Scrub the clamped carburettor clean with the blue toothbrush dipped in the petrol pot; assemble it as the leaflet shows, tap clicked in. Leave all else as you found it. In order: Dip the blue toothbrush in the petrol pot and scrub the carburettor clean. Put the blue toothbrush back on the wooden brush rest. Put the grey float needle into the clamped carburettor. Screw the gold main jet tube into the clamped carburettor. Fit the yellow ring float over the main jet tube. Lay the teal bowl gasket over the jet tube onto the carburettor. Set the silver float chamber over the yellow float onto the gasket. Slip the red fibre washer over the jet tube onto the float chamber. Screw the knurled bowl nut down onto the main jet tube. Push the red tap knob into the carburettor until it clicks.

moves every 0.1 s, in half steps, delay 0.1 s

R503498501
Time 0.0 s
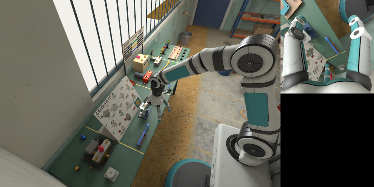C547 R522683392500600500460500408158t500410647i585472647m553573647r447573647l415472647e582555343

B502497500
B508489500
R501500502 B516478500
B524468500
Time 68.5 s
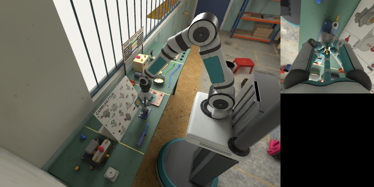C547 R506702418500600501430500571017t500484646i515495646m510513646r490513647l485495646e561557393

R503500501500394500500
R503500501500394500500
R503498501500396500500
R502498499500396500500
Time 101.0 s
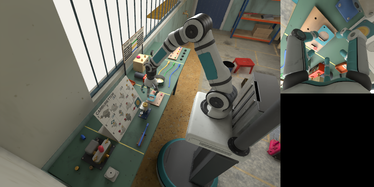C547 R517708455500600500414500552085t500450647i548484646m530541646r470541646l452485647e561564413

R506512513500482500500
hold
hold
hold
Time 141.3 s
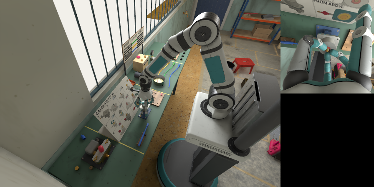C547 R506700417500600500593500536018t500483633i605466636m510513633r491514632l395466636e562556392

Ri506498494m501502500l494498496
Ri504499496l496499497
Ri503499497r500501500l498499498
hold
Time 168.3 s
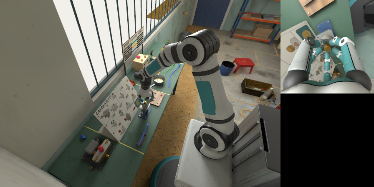C547 R506696418500600500494500400030t500477647i522493646m513518646r487519647l479493646e549559362

R502498499500402500500
R502498499501440502500
R502498499501478502500
hold
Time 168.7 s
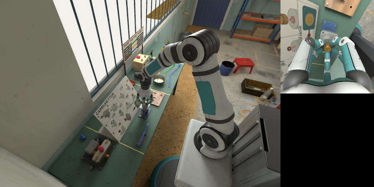C547 R506695418500600500549500413030t500477647i522493646m513518646r487519647l479493646e549559362

hold
R502500499500502500500t500502500i499500500m500499500r501499500l501501500
Rt500506500i496501500m498496500r503496500l504502500
R502498499500502500500
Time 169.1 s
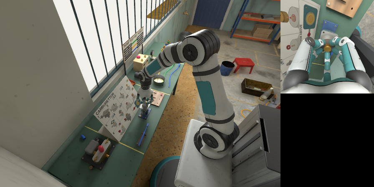C547 R506696418500600500549500413028t500478647i522493646m513518646r487518647l479493646e549559362

Rt500506500i496501500m497496500r503496500l504501500
R502498499500502500500t500506500i496501500m497496500r503496500l504501500
R502498499500510500500t500501499i496501500m497496500r503495499l504501500
R502498499500546500500t500500499i495502500m500500499r500499499l504501500
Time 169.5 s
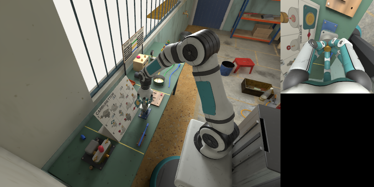C547 R506695418500600500547500412019t500484648i517494647m511514647r490515648l484495646e549559362

R502500499500584500500t500504498i499501499m498498498r502497498l501500499
R502500499500600500500t500510496i492503495m494493495r506492495l507502496
R502500499500604500500t500514493i486505491m490487491r510486491l513504491
R502498499500604500500t500516492i482506489m487484489r512483489l517506490
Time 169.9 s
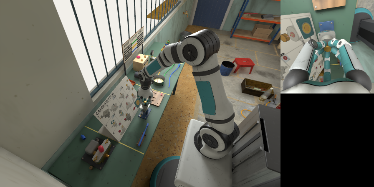C547 R506696418500600500487500401017t500485647i516494646m511514647r490513647l485495646e549559362

R502498499500604500500t500515492r512484489l516505490
R502498499500606500500i484507490
R501498497500606500500m488485489l515504491
R501498497500604500500
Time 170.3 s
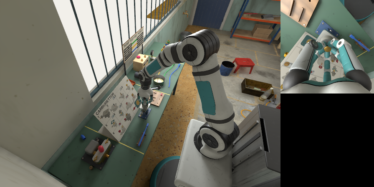C547 R506696418500600500420500440015t500486647i515494646m510513646r490513647l486496645e549559362

R501498497500604500500
R499498498500606500500
R499498498500606500500
R499498498501604502500r512485489l516503491
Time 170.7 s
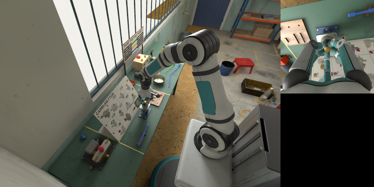C547 R506696418501600500401501515015t500485647i515494646m510513646r490513647l486496645e549559362

R500498500501604502500
R500498500500604500500
R498498501500604500500
R498498501500606500500
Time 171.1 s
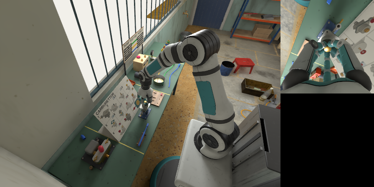C547 R506696417500600500441501581015t500485647i515494646m510513646r490513647l486496646e549559362

R500498500501606502500
R500498500501604502500
R498498501501604502500
R499498503500604500500
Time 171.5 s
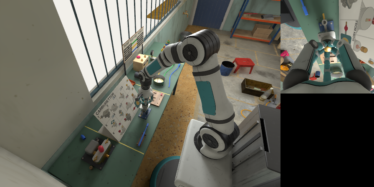C547 R506696417500600500516500599015t500485647i515494646m510513646r490513647l486496646e549559362

R501498502500604500500
R501498502500606500500
R501498502501606502500
R501498502503604501500
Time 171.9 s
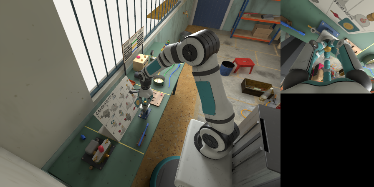C547 R506696417500600499582500557015t500486647i515494646m510513646r490512647l486495646e549559362

R501498502502604499500
R501498502500604500500
R503498501500606500500i485508490r513486489l516502491
R503498501500606500500
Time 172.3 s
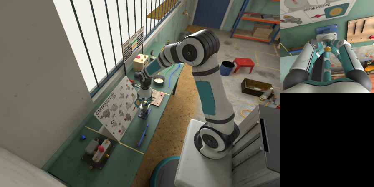C547 R506696417500600500598500482015t500486647i515495646m510513646r490513647l486496646e549559362

R503498501500598500500
R503498501502560499500
R502498499502520499500
hold
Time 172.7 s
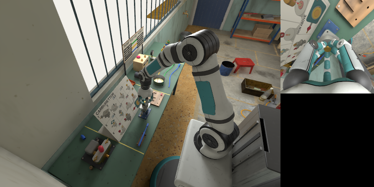C547 R506696418500600500573500432015t500486647i515495646m510513646r490513647l486495646e549559362

hold
Rt500508496i492504495m494492495r507493495l508501496
Rt500501500i499500500m500499500r501500500l501500500
Rt500499500i501500500m500501500r500501500l499500500
R504500500500498500500
Rt500499499i501500499m500500499r500500499l499500499
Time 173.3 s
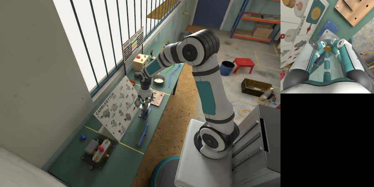C547 R506696418500600500573500432019t500484648i517494646m511515647r489514647l484495646e549559362

R502500499500492500500m501501499r500500499l499499499
R502500499500454500500t500495500i505499500m503504500r498504500l496498500
R502498499500416500500t500492499i506498500m505506499r497506499l493497500
R502498499500400500500m503504500l494498501
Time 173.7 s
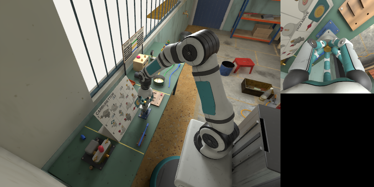C547 R506696418500600500592500460027t500479647i520493646m513518646r487517647l481493646e549559362

R502498499500396500500t500497500i502499501m501501501r499502500l497499501
R502498499500394500500m499499501l500500501
R503498501498394501500t500501500m499499500
R503498501498396501500
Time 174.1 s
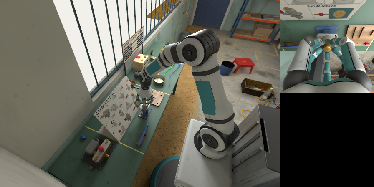C547 R506696418500600500593500538031t500476647i523492647m514519647r486519647l478492647e549559362

R502498499500396500500
R502498499500396500500
R502498499500396500500
R502498499501396502500
